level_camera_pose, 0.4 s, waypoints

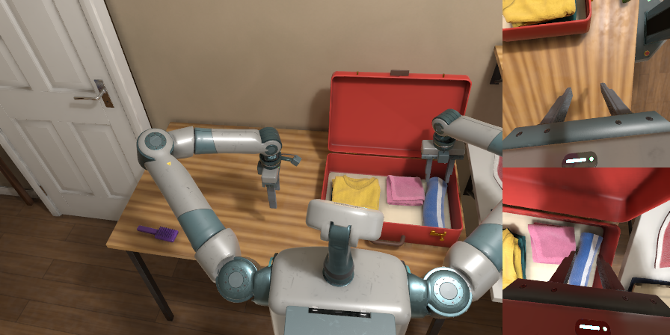R 532 1189 1023, 7 100 -1, 97 -7 -22, 53. L -48 1138 953, -1 100 0, -17 0 -99, 70. Base. Camera 2050, -8 72 69, 99 11 0
R633797506507600499597493478053 L488785488499600500483500401070 B500500500

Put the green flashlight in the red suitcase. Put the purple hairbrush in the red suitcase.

R629789502503600499599497487056 L480785488499600500482500402063
